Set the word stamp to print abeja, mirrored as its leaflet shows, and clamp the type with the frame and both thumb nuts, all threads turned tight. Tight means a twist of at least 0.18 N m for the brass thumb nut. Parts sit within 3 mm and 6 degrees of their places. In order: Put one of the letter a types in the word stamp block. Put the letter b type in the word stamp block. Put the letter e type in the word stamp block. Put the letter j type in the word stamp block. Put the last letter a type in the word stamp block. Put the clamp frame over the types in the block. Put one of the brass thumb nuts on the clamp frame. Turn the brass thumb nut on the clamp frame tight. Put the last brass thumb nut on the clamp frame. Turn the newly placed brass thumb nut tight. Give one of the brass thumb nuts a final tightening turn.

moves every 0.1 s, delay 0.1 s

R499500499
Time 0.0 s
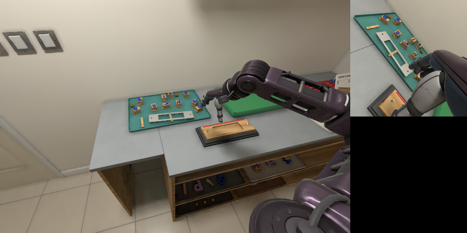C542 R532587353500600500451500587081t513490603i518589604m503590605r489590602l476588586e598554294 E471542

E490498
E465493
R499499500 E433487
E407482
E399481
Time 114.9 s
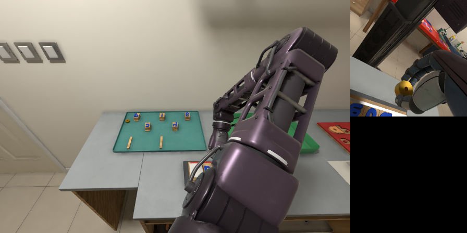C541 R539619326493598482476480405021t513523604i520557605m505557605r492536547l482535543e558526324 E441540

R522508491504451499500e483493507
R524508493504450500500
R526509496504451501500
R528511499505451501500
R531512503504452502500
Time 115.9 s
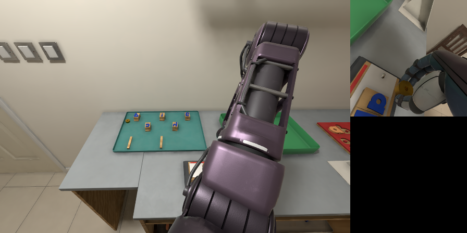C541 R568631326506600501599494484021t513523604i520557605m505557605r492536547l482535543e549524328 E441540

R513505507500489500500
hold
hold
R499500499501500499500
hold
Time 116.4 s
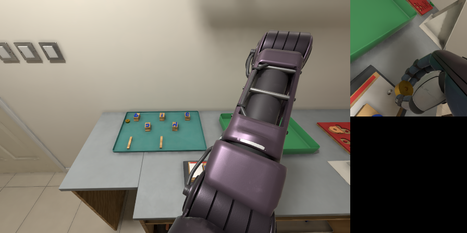C541 R577634331504600503599495511021t513523604i520557605m505557605r492536547l482535543e552526328 E441540

hold
R499499500
R499501503
R499504507
R499506508
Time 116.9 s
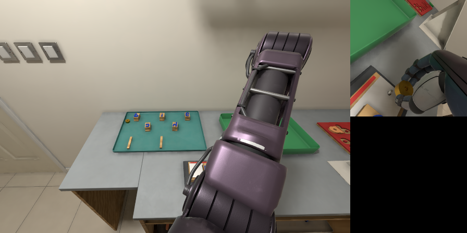C541 R577635331505600503599495511021t513523604i519557605m505557605r492536547l482535543e552527328 E441540

R499507505
R499506501501500500500
R499504499
R499503499t500516495i499493498
R499503500
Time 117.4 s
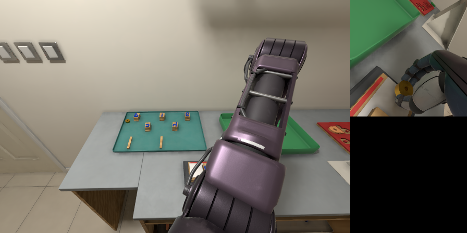C541 R577638333505600504599495511021t513523604i520557605m505557605r492536547l482535543e553530329 E441540

hold
R499502499
hold
hold
hold
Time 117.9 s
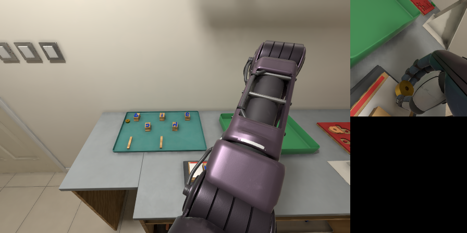C541 R577639334505600504599495511021t512524604i519557605m505558605r492536547l482535543e553531329 E441540

R499499500
R499498500
R498498499
hold
R498500499
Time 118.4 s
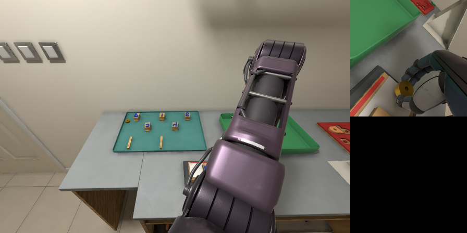C541 R577639334505600504599495511021t512524604i519557605m505558605r492536547l482535543e553531329 E441540

R499502500
R499502500t502515495
R499502499
R499501499
hold
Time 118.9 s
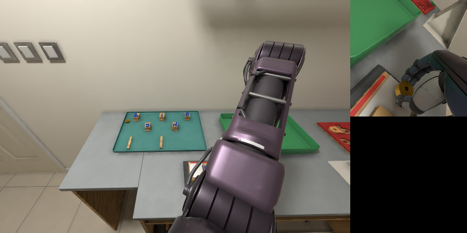C541 R576640334505600504599495511021t512524604i519557605m505558605r492536547l482535543e553532329 E441540

hold
R499500499
R500502499
hold
R500502500500502500500
R500501500500511500500
